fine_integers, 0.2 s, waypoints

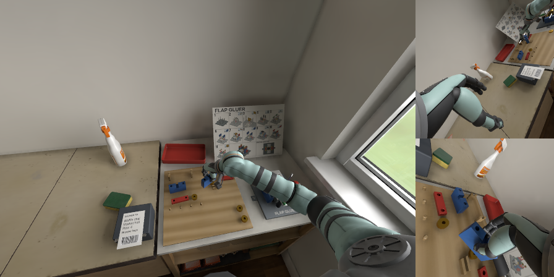R 497 -211 801, 1 0 -100, 92 40 0, 15, tips 13 26 104, 17 54 105, 3 53 105. L 358 380 1119, 0 0 -100, -87 50 0, 64, tips 13 -1 104, 17 -78 106, 3 -77 105. Base. Head -22 36. Camera 128 -31 1399, 69 -30 -66, -37 -93 4
49655,-21051,80119,17161,26259,35,1477,1320,2597,10431,1718,5363,10479,310,5307,10537,35829,38043,111884,-15740,27173,6,6387,1275,-127,10446,1738,-7811,10562,302,-7739,10488,0,0,0,-3834,6269

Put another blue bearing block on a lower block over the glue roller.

47396,-26184,82109,15298,27437,-9,4,1398,4283,9876,1689,4435,10191,352,4547,10231,35792,37954,111928,-15735,27158,22,6391,1286,-123,10449,1733,-7806,10564,305,-7744,10483,1,1,3,-3807,6284
